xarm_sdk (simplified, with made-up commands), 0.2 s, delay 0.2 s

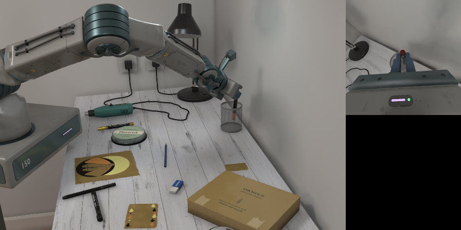R 611 443 141, 26 79 -56, 88 -43 -19, 11. Camera 884 -868 634, -32 86 -39, 94 33 -5
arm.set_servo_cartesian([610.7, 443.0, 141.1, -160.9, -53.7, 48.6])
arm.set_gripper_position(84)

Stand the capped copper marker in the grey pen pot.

arm.set_servo_cartesian([607.1, 447.4, 110.9, -161.0, -53.6, 48.6])
arm.set_gripper_position(0)
